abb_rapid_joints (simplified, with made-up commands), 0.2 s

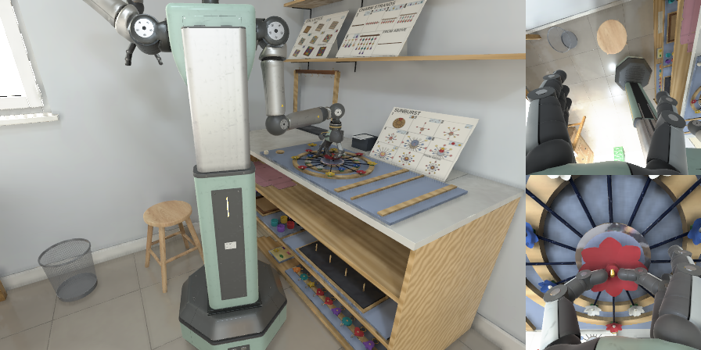R joints -10 -4 63 106 42 -101 -125, 133 -564 848, -1 1 -100, 93 36 -1, 13, tips 0 -17 129, 23 83 143, 0 13 130, -23 83 143. L joints 161 52 -139 121 -83 39 -127, 411 330 1315, 0 0 -100, 0 -100 0, 126, tips 0 76 145, 23 -74 147, 0 -74 147, -23 -74 147. Torso joints 889. Base. Camera -1118 34 1308, 91 -17 -38, -19 -98 -2
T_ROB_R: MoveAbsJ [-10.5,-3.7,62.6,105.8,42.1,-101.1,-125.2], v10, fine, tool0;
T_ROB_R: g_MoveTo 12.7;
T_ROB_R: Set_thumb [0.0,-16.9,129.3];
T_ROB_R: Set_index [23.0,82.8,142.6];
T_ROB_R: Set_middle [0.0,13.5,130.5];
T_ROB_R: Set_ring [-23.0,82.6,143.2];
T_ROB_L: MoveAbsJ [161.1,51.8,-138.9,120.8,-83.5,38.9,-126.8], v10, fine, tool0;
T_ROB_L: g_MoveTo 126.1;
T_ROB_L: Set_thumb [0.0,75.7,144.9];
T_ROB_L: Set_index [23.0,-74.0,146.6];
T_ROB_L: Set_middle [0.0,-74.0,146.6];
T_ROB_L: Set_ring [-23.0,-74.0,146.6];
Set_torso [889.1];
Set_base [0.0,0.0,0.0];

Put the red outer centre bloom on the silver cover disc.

T_ROB_R: MoveAbsJ [-9.8,-4.0,63.1,104.9,42.0,-100.0,-125.8], v30, fine, tool0;
T_ROB_R: g_MoveTo 0.0;
T_ROB_R: Set_thumb [0.0,-13.3,127.6];
T_ROB_R: Set_index [23.0,82.9,142.5];
T_ROB_R: Set_middle [0.0,8.5,128.1];
T_ROB_R: Set_ring [-23.0,82.9,143.0];
